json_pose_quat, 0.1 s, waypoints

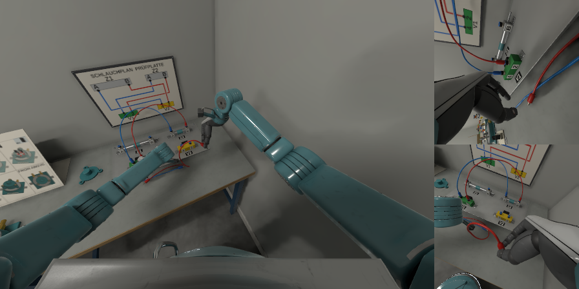R 501 52 234, -46 21 -86, 86 34 -38, 2, tips 15 35 124, 16 59 126, 6 45 62. L 445 359 70, -45 41 -80, -69 -72 2, 11, tips 15 -29 124, 15 -66 126, 6 -44 74. Base. Head 0 49. Camera 100 0 688, 66 0 -75, 0 -100 0
{"right": {"position": [0.501, 0.052, 0.234], "rotation": [0.255, -0.573, -0.776, 0.055], "gripper": 0.002, "thumb": [0.015, 0.035, 0.124], "index": [0.016, 0.059, 0.126], "middle": [0.006, 0.045, 0.062]}, "left": {"position": [0.445, 0.359, 0.070], "rotation": [0.112, -0.879, 0.354, 0.300], "gripper": 0.011, "thumb": [0.015, -0.029, 0.124], "index": [0.015, -0.066, 0.126], "middle": [0.006, -0.044, 0.074]}, "base": [0.000, 0.000, 0.000], "head": [0.000, 0.852]}

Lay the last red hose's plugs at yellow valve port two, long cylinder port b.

{"right": {"rotation": [0.256, -0.575, -0.775, 0.054], "gripper": 0.000, "thumb": [0.017, 0.045, 0.121], "index": [0.018, 0.048, 0.123]}, "left": {"position": [0.435, 0.367, 0.046], "rotation": [0.112, -0.881, 0.354, 0.294], "gripper": 0.013, "thumb": [0.016, -0.029, 0.124], "index": [0.015, -0.067, 0.126]}, "head": [-0.017, 0.846]}
